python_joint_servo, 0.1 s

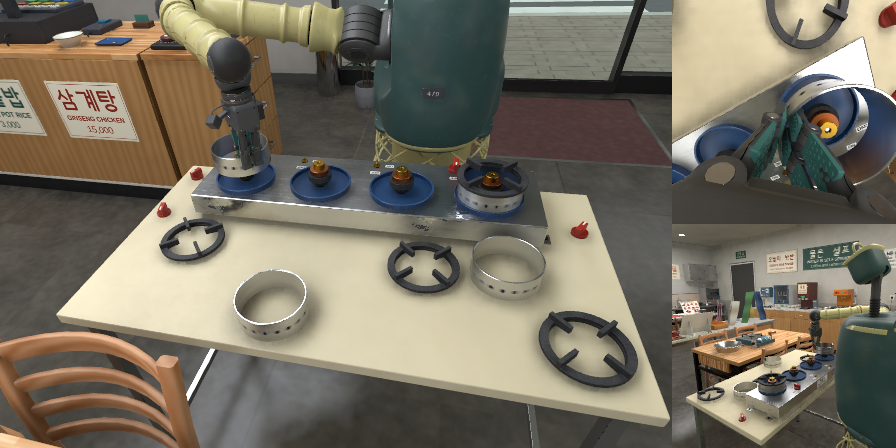R joints 138 75 47 125 -78 -88 91, 552 -401 164, -2 -1 -100, -70 -71 2, 7. Torso joints 524. Base. Camera 1365 29 665, -75 -22 -62, -23 97 -6
arm.servo_j([2.404, 1.308, 0.826, 2.188, -1.362, -1.541, 1.580])
arm.gripper.move(0.007)
torso.move(0.524)
base.move(0.000, 0.000, 0.000)

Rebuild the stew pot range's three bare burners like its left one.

arm.servo_j([2.376, 1.310, 0.797, 2.197, -1.401, -1.497, 1.585])
arm.gripper.move(0.000)
